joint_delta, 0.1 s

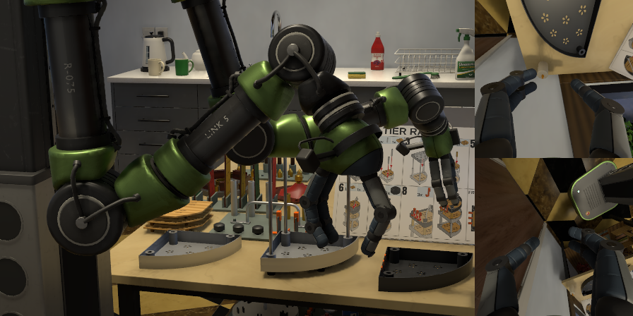R joints -13 -5 137 -25 -98 -151, 424 -190 321, 0 0 -100, -89 45 0, 45, tips 0 -31 145, 12 31 147, -12 31 147. L joints 22 8 97 -34 -72 -113, 546 472 205, 26 7 -96, 11 99 10, 53, tips 0 35 146, 12 -34 147, -12 -34 147. Torso joints 780. Base. Camera 550 -1105 639, -27 94 -22, 96 28 -2

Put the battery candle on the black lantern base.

R500500500500500500501t500500500i500500499m500500499 L486570341532530558501t500501500i500500500m500500500 B500500500
